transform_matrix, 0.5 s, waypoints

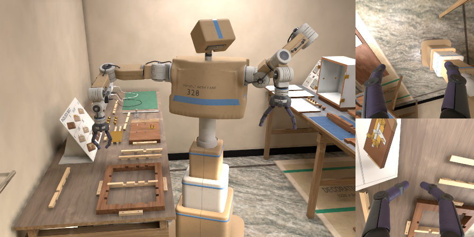R 265 -546 86, 0 1 -100, -48 88 1, 24, tips 0 -21 146, 0 20 146. L 285 374 310, 0 0 -100, 0 -100 0, 126, tips 0 75 146, 0 -74 147. Base. Camera 1699 294 849, -90 -25 -35, -26 96 -1
right matrix: -0.876 -0.483 -0.001 0.265 -0.483 0.876 0.011 -0.546 -0.004 0.010 -1.000 0.086; gripper: 0.024; thumb: 0.000 -0.021 0.146; index: 0.000 0.020 0.146
left matrix: 1.000 -0.001 -0.003 0.285 -0.001 -1.000 0.000 0.374 -0.003 0.000 -1.000 0.310; gripper: 0.126; thumb: 0.000 0.075 0.146; index: 0.000 -0.074 0.147
base: 0.000 0.000 0.000

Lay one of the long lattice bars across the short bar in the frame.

right matrix: -0.764 -0.645 -0.003 0.242 -0.645 0.764 0.003 -0.577 0.001 0.004 -1.000 0.085; gripper: 0.023; index: 0.000 0.019 0.146
left matrix: 1.000 -0.001 -0.002 0.285 -0.001 -1.000 0.000 0.374 -0.002 0.000 -1.000 0.310
